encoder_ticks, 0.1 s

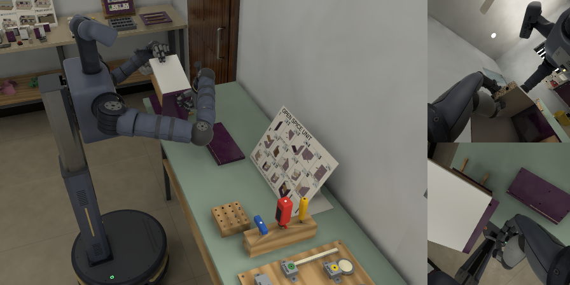R joints 78 29 -71 100 109 -92 76, 389 -7 1105, -84 28 -46, 52 21 -83, 0, tips 17 35 106, 19 52 107, 6 44 67, -10 42 60, -22 41 54. L joints 14 43 10 105 147 -81 -59, 395 230 1209, -3 -93 -37, 2 37 -93, 9, tips 15 -34 124, 23 -58 125, 6 -58 125, -10 -43 56, -22 -42 51. Torso joints 758. Base. Camera -46 -1445 2086, 31 72 -63, 92 -39 1
2936,2381,1238,3181,3290,1005,2911,0,17,35,106,19,52,107,6,44,67,-10,42,60,-22,41,54,2213,2532,2165,3248,3726,1128,1379,9,15,-34,124,23,-58,125,6,-58,125,-10,-43,56,-22,-42,51,758,0,0,2048

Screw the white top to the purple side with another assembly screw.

2939,2353,1231,3139,3315,972,2896,0,18,38,105,20,48,105,6,44,67,-10,42,60,-21,41,54,2214,2532,2164,3249,3726,1128,1379,0,20,-79,97,18,-29,109,4,-33,110,-11,-43,56,-22,-42,51,758,0,0,2048
